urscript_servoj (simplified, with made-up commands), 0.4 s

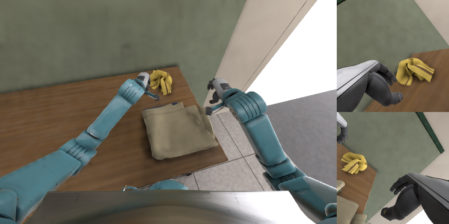R joints 24 26 -23 133 0 -80 34, 518 -197 937, 42 0 -91, 91 0 42, 50, tips 15 14 125, 21 79 125, 4 80 125. L joints 40 16 -39 105 -7 -72 42, 608 110 899, 40 0 -92, -92 2 -40, 32, tips 15 -23 124, 21 -70 125, 4 -70 125. Torso joints 270. Base. Head 0 55. Camera 155 0 1314, 57 0 -82, 0 -100 0
right: servoj([0.4107, 0.4578, -0.3949, 2.3216, -0.0058, -1.4034, 0.5910])
right: rq_move(122)
right: set_thumb([0.015, 0.014, 0.125])
right: set_index([0.021, 0.079, 0.125])
right: set_middle([0.004, 0.080, 0.125])
left: servoj([0.7002, 0.2775, -0.6751, 1.8380, -0.1196, -1.2636, 0.7384])
left: rq_move(170)
left: set_thumb([0.015, -0.023, 0.124])
left: set_index([0.021, -0.070, 0.125])
left: set_middle([0.004, -0.070, 0.125])
set_torso([0.270])
set_base([0.000, 0.000, 0.0000])
set_head([-0.0013, 0.9596])

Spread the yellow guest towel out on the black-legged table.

right: servoj([0.4098, 0.4579, -0.3953, 2.3196, -0.0059, -1.4008, 0.5914])
right: set_middle([0.004, 0.079, 0.125])
left: servoj([0.7292, 0.2138, -0.7123, 1.6468, -0.2126, -1.0890, 0.8029])
left: set_thumb([0.016, -0.023, 0.124])
set_base([0.000, 0.000, 0.0003])
